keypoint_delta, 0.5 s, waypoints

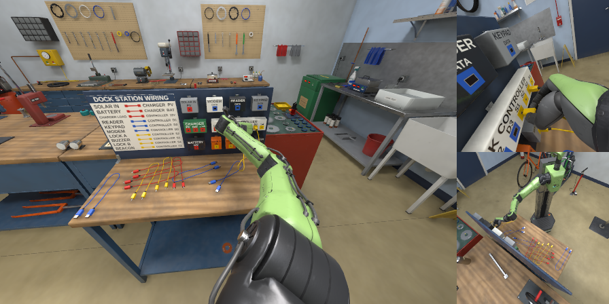R 83 393 766, -3 59 81, 100 3 1, 0, tips 15 36 123, 16 59 124, 7 44 64, -10 42 57. Base. Head -60 36. Camera 609, 0 58 81, 100 0 0

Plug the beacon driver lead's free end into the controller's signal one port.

R500500504502500500493501500t504533483i506469484m500501499r500500499 B500500500
